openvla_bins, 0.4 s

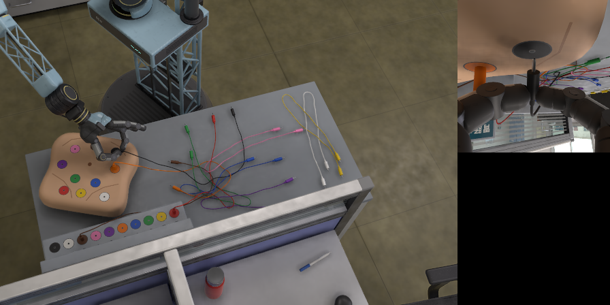R -380 -4 1909, 62 62 48, 50 -79 37, 5, tips 0 -16 158, 30 106 170, 0 12 160, -30 107 170. Base. Camera 1811, 6 -48 -88

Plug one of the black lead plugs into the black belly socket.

124 129 133 128 128 128 0 128 128 128 128 128 128 128 128 128 128 128 128 128 128 128
